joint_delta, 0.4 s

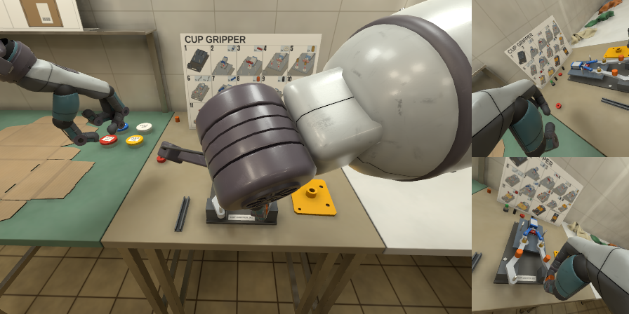R joints 146 32 -100 140 72 -104 131, 541 -43 71, 5 -2 -100, 90 -44 5, 0, tips 21 44 153, 24 73 154, 9 56 79. L joints -29 105 80 121 92 -63 18, 662 297 145, 0 0 -100, -86 50 0, 8, tips 24 -38 134, 26 -78 135, 8 -54 93. Torso joints 278. Base. Camera 264 2 392, 80 2 -60, 2 -100 0

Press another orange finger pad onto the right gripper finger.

R490501490495485505497500t504524491i504478491m500500500 L499502499497501501499501t500500500i500500500m500500500 B500500500
